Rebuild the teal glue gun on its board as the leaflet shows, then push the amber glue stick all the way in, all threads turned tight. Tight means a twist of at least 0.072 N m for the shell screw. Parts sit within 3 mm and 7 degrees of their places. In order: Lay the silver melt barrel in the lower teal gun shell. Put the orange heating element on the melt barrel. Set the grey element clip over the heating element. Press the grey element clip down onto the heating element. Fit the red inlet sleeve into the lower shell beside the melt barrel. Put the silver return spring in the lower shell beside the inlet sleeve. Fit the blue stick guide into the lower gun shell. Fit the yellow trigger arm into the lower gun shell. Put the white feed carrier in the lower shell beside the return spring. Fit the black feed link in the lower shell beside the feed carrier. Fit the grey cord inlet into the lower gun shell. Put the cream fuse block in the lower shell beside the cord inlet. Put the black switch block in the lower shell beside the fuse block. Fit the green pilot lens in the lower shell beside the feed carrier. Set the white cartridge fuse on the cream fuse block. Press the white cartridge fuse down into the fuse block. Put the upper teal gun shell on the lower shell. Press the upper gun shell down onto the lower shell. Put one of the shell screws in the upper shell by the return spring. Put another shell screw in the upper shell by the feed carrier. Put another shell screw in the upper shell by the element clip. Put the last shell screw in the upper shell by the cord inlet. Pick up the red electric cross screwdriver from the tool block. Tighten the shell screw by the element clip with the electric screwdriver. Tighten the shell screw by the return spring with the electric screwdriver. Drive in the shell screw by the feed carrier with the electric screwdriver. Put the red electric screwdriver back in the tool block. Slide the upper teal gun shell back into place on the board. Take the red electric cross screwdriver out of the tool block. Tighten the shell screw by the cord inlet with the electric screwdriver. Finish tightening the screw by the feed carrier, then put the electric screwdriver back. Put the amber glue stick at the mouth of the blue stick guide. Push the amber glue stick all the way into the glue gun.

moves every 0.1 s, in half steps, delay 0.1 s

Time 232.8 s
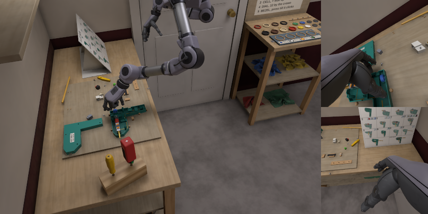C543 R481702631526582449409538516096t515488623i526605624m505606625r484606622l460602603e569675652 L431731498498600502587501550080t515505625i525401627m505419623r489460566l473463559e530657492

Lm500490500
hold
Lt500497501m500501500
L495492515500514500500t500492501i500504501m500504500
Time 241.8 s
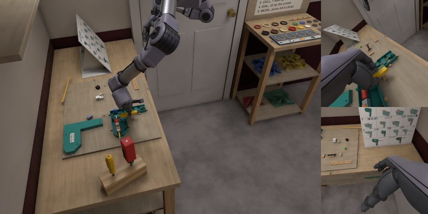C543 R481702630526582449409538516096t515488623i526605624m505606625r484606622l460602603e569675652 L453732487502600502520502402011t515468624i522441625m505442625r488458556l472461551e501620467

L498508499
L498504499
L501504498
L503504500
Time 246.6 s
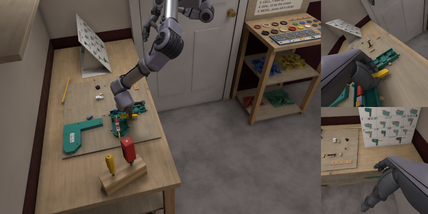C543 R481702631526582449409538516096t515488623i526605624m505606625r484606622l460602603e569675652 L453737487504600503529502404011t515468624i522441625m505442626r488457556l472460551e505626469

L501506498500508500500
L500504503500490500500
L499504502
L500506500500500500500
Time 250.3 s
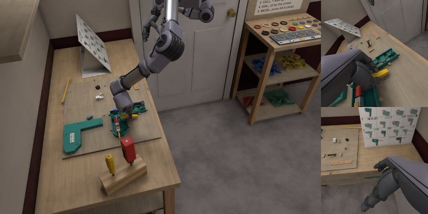C543 R481702630526582449409538516096t515488623i526605624m505606625r484606622l460602603e569675652 L453738487506600504529502404011t515468624i522441625m505442625r488457556l472460551e505629470

L500506500500504500500
hold
hold
L502476501
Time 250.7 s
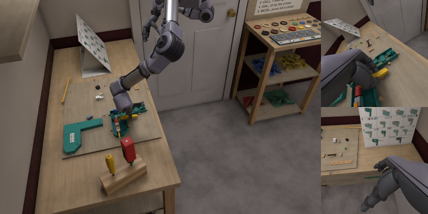C543 R481702630526582449409538516096t515488623i526605624m505606625r484606622l460602603e569675652 L453738487506600504528502404011t515468624i522441625m505442625r488457556l472460551e506631471

L502454501
L498464499
L499488502
hold
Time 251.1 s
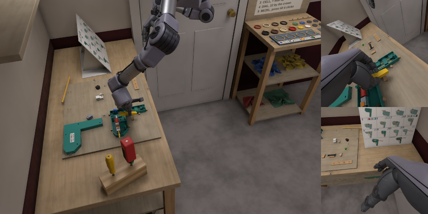C543 R481702630526582449409538516096t515488623i526605624m505606625r484606622l460602603e569675652 L453732487506600503528501404011t515468624i522441625m505442625r488457556l472460551e501620467

L500498500
hold
hold
L498500499503502490500
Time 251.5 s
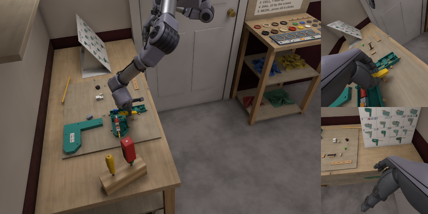C543 R481702631526582449409538516096t515488623i526605624m505606625r484606622l460602603e569675652 L453732487506600503528502404011t515468624i522441625m505442625r488457555l472460551e500619467

L495500496508506481500
L494500495510506477500
L494502495511506475500
L494504495509506474500
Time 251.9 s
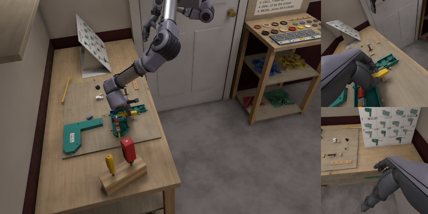C543 R481702631526582449409538516096t515488623i526605624m505606625r484606622l460602603e569675652 L452732487520598509524504403011t515468624i522441625m505442625r488457555l472460551e502628470

L496506499510506477500
L497510500506504484500
L498512499502502491500t501479492i500508498m500510496
hold
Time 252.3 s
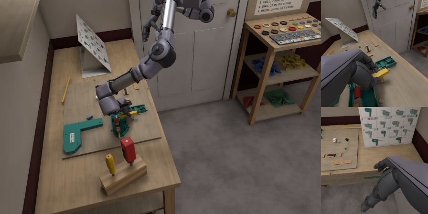C543 R481702631526582449409538516096t515488623i526605624m505606625r484606622l460602603e569675652 L452733486534593514522506403011t515468624i522441625m505442625r488457555l472460551e498642478

L500502500
hold
hold
hold
L500502500
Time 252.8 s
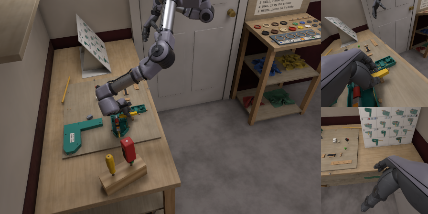C543 R481702631526582449409538516096t515488623i526605624m505606625r484606622l460602603e569675652 L452734486535593514522506403011t515467624i522440625m505441626r488457555l472460551e497644479

hold
L500504500
L500504500
L500506500
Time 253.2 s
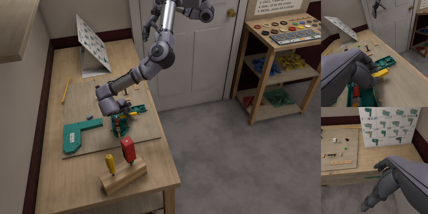C543 R481702631526582449409538516096t515488623i526605624m505606625r484606622l460602603e569675652 L452734486535593514522506403011t515467624i522440625m505441626r488457555l472460551e497644479

L500506500t502481493m500512494
L500504500
L500504500
L500506500
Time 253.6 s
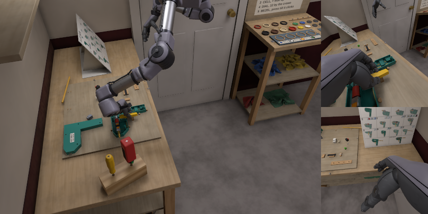C543 R481702631526582449409538516096t515488623i526605624m505606625r484606622l460602603e569675652 L452735486535593514522506403011t515467624i522440626m505441626r488457555l472460551e497645480

L500498500
hold
hold
hold
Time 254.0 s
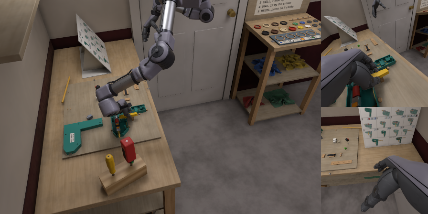C543 R481702630526582449409538516096t515488623i526605624m505606625r484606622l460602603e569675652 L452735486535593514522506403011t515467624i522440626m505441626r488457555l472460551e497645480

hold
hold
hold
L500502497502502501500
hold
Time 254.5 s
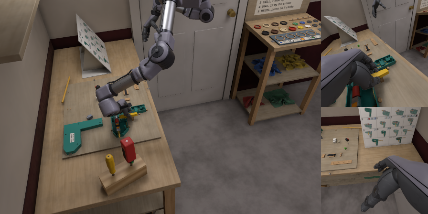C543 R481702631526582449409538516096t515488623i526605624m505606625r484606622l460602603e569675652 L452735486535593514522506403011t515467624i522440626m505441626r488457555l472460551e497645480

L498500499500500500500i499510497
L498500499
hold
L499502502
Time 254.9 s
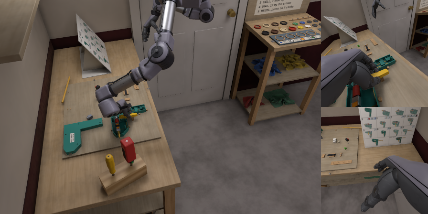C543 R481702631526582449409538516096t515488623i526605624m505606625r484606622l460602603e569675652 L452735486534593514521507402011t515467624i522440626m505441626r488457555l472460551e497646480

L500500503
L502500501
L503500500
L501502498
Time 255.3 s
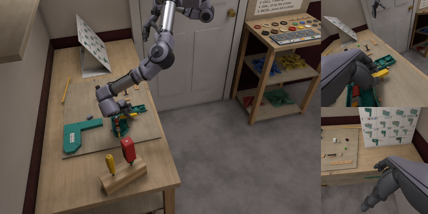C543 R481702630526582449409538516096t515488623i526605624m505606625r484606622l460602603e569675652 L452735486534593514521507403011t515467624i522440626m505441626r488457555l472460551e497646480

hold
hold
hold
hold
L499502502
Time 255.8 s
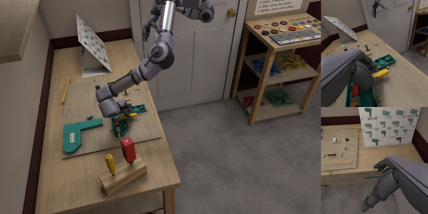C543 R481702631526582449409538516096t515488623i526605624m505606625r484606622l460602603e569675652 L452736486534593514521507402011t515467624i522440626m505441626r488457555l472460551e497646480

L499504502
L500506500
L500506500
L500506500
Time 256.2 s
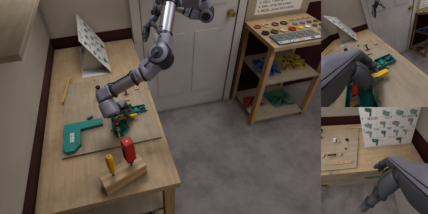C543 R481702631526582449409538516096t515488623i526605624m505606625r484606622l460602603e569675652 L452737486534593514521507403011t515467624i522440626m505441626r488457555l472460551e496647481

L500504500
hold
hold
L499502502500496500500
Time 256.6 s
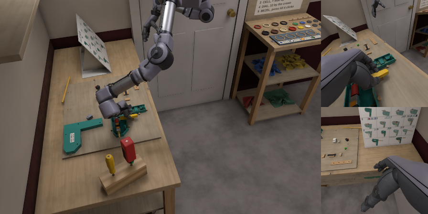C543 R481702630526582449409538516096t515488623i526605624m505606625r484606622l460602603e569675652 L452737486534593514521507403011t515467624i522440626m505441626r488457555l472460551e496648482

L499504502500494500500
L500504500500504500500
L500504497500514500500
L498504499500506500500
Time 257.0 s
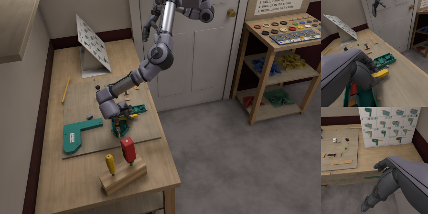C543 R481702630526582449409538516096t515488623i526605624m505606625r484606622l460602603e569675652 L452738486535593514520507402011t515467624i522440626m505441626r488457555l472460551e496648482

L499504502500492500500
L499504502
L500504500500500500500
hold
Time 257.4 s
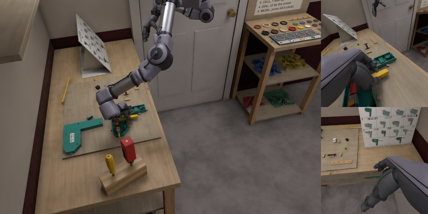C543 R481702630526582449409538516096t515488623i526605624m505606625r484606622l460602603e569675652 L452739486534593514522507403011t515467624i522440626m505441626r488457555l472460551e495649483

hold
Lt501486496i499508497m500509496
Lt500495499i500503499m500503499
Lt500501500i500499500m500499500
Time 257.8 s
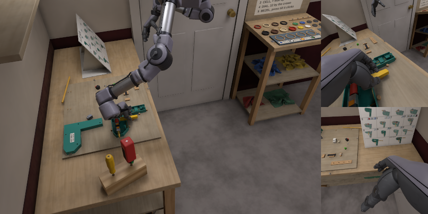C543 R481702631526582449409538516096t515488623i526605624m505606625r484606622l460602603e569675652 L452739486534593514521507402012t515468624i522441626m505441626r488457555l472460551e495649483

hold
Li500499500m500499500
Lt500500499i500499500m500499500
Lt500502500i500497500m500497500
